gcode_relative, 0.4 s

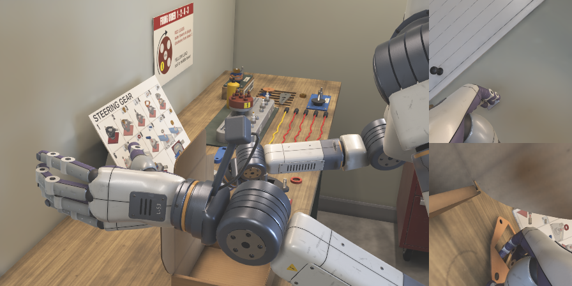R 580 -129 18, 15 -36 -92, 90 43 -2, 26, tips 15 18 124, 15 74 125, 6 43 66, -10 40 59, -21 40 53. L 400 467 458, 91 -40 3, -40 -91 -9, 96, tips 15 12 123, 21 -106 124, 4 -106 125, -13 -107 122, -28 -104 102. Base. Camera -19 886 725, 46 -79 -39, -86 -51 2

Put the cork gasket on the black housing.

T1 G91 G1 X-0.6 Y-6.5 Z40.0 A0.3 B0.1 C-0.3 S10.5
T1 M100 (ring) -0.8 1.7 -1.9
